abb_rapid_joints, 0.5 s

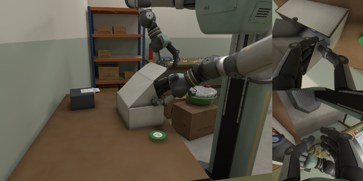R joints 94 44 -106 133 -56 17 12, 283 -69 215, -38 37 -85, -88 14 46, 12, tips 0 -16 145, 23 15 146, 0 14 147, -23 14 146. L joints 58 55 -119 128 22 -35 5, 421 55 112, 57 -58 -58, 26 80 -54, 0, tips 0 10 144, 23 -6 147, 0 -7 147, -23 -7 147. Torso joints 802. Base. Camera 693 623 340, -31 -90 -30, -95 33 1
T_ROB_R: MoveAbsJ [94.0,44.4,-106.4,132.8,-56.5,16.8,12.5], vmax, fine, tool0;
T_ROB_R: g_MoveTo 12.4;
T_ROB_R: Set_thumb [0.0,-15.7,144.7];
T_ROB_R: Set_index [23.0,14.6,146.3];
T_ROB_R: Set_middle [0.0,14.4,146.7];
T_ROB_R: Set_ring [-23.0,13.8,146.3];
T_ROB_L: MoveAbsJ [58.3,55.3,-119.1,128.3,22.3,-34.7,5.0], vmax, fine, tool0;
T_ROB_L: g_MoveTo 0.0;
T_ROB_L: Set_thumb [0.0,9.9,143.9];
T_ROB_L: Set_index [23.0,-6.0,146.9];
T_ROB_L: Set_middle [0.0,-7.1,147.0];
T_ROB_L: Set_ring [-23.0,-7.4,146.9];
Set_torso [801.9];
Set_base [0.0,0.0,0.0];

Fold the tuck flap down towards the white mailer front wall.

T_ROB_R: MoveAbsJ [95.7,32.2,-105.3,116.8,-58.7,32.1,-6.3], vmax, fine, tool0;
T_ROB_R: g_MoveTo 12.5;
T_ROB_R: Set_thumb [0.0,-15.8,144.8];
T_ROB_R: Set_index [23.0,14.7,146.3];
T_ROB_R: Set_middle [0.0,15.0,146.2];
T_ROB_R: Set_ring [-23.0,14.1,146.3];
T_ROB_L: MoveAbsJ [58.4,55.4,-119.1,128.3,22.0,-34.6,5.3], vmax, fine, tool0;
T_ROB_L: Set_thumb [0.0,5.7,142.8];
T_ROB_L: Set_index [23.0,-1.3,144.8];
T_ROB_L: Set_middle [0.0,0.9,143.2];
T_ROB_L: Set_ring [-23.0,-1.1,144.3];
